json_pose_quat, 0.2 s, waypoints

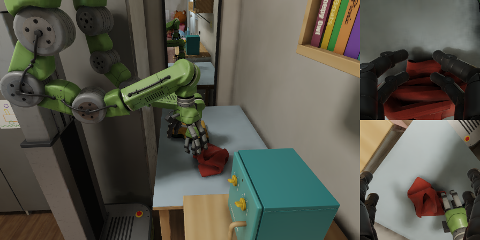R 440 -151 1000, 1 0 -100, -69 73 0, 126, tips 18 -74 147, 18 74 147, -18 74 147, -18 -74 147. L 491 56 804, 0 0 -100, 52 85 0, 33, tips 18 25 147, 18 -24 146, -18 -24 146, -18 24 146. Base. Camera 401 -803 1444, 2 88 -48, 100 -4 -2
{"right": {"position": [0.440, -0.151, 1.000], "rotation": [0.003, -0.370, 0.929, 0.000], "gripper": 0.126, "thumb": [0.018, -0.074, 0.147], "index": [0.018, 0.074, 0.147], "middle": [-0.018, 0.074, 0.147], "ring": [-0.018, -0.074, 0.147]}, "left": {"position": [0.491, 0.056, 0.804], "rotation": [0.002, -0.271, -0.963, -0.002], "gripper": 0.033, "thumb": [0.018, 0.025, 0.147], "index": [0.018, -0.024, 0.146], "middle": [-0.018, -0.024, 0.146], "ring": [-0.018, 0.024, 0.146]}, "base": [0.000, 0.000, 0.000]}

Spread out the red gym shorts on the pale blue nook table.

{"right": {"rotation": [0.002, -0.370, 0.929, -0.001]}, "left": {"position": [0.492, 0.057, 0.798], "rotation": [0.000, -0.267, -0.964, -0.003]}}
